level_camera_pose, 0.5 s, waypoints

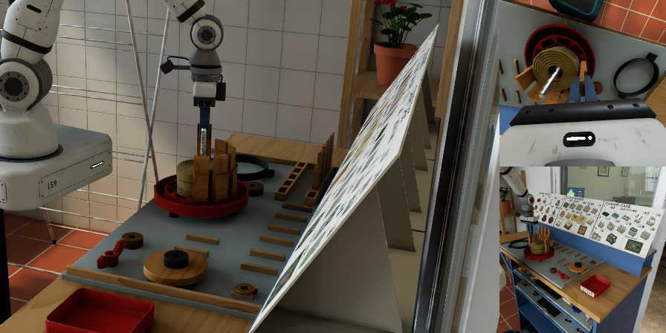R -78 434 1457, 1 100 0, -2 0 100, 7. Base. Camera 604, 2 33 94, 100 -6 0
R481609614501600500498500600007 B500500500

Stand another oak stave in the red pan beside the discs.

R481611614501600500498500600000
